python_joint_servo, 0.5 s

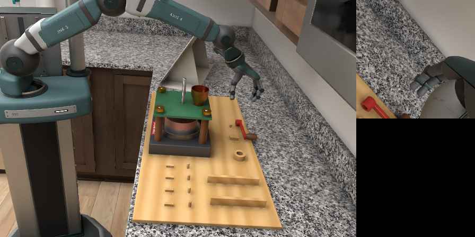R joints -77 50 62 34 -3, 209 716 1066, 2 -4 -100, 18 98 -4, 60, tips 15 9 125, 24 84 125, 6 84 125. Torso joints 700. Base. Camera 1142 134 1556, -82 30 -49, 31 95 8
arm.servo_j([-1.347, 0.867, 1.079, 0.589, -0.056])
arm.gripper.move(0.060)
arm.move_thumb(0.015, 0.009, 0.125)
arm.move_index(0.024, 0.084, 0.125)
arm.move_middle(0.006, 0.084, 0.125)
torso.move(0.700)
base.move(0.000, 0.000, 0.000)

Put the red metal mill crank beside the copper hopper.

arm.servo_j([-1.348, 0.997, 1.076, 0.458, -0.056])
arm.move_thumb(0.015, 0.008, 0.125)
